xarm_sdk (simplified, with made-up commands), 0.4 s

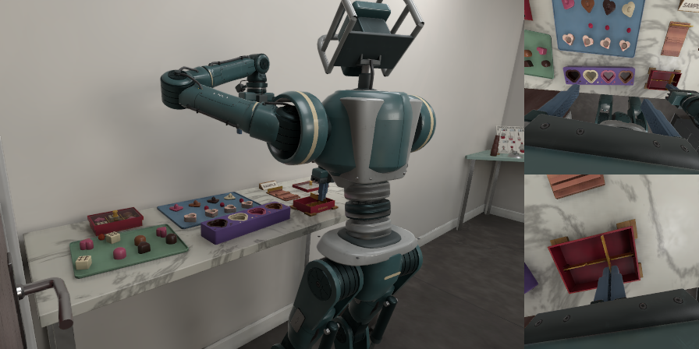R 320 -142 926, 8 1 -100, 14 -99 0, 2. L 342 155 1201, 0 0 -100, 0 -100 0, 110. Base. Camera -606 690 1331, 83 -50 -25, -51 -86 3
right.set_servo_cartesian([320.0, -141.6, 926.5, -179.9, -4.8, 8.2])
right.set_gripper_position(14)
left.set_servo_cartesian([341.5, 155.4, 1200.7, 180.0, 0.0, 0.1])
left.set_gripper_position(850)
base.move(0.0, 0.0, 0.0)

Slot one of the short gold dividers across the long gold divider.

right.set_servo_cartesian([323.8, -141.2, 913.4, -179.8, 0.0, 8.2])
right.set_gripper_position(23)
base.move(-0.1, 0.1, 0.0)
